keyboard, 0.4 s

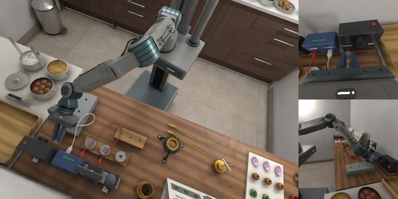R -298 811 211, -27 59 -76, -94 1 34, 16. Base. Camera 881, 12 88 47, 99 -14 0

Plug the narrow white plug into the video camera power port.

> a1 f6 s1 x8
